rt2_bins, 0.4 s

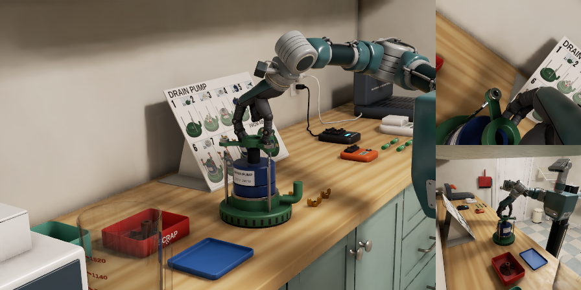R 536 -12 195, 0 0 -100, 100 -2 0, 48, tips 15 16 124, 24 79 125, 6 79 125, -10 43 56, -22 42 51. Camera -275 1090 523, 62 -74 -25, -77 -63 -3

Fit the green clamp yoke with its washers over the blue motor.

0 128 128 126 129 130 123 167 128 128 128 128 128 128 128 128 128 128 128 128 128 128 128
